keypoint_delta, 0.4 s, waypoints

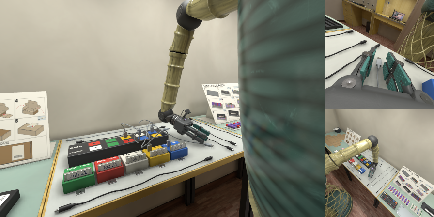R 189 276 691, 75 33 -57, -60 1 -80, 30. Base. Camera 1096, 0 20 98, 100 2 0

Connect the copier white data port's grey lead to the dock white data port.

R499499495500499500508498506 B500500500
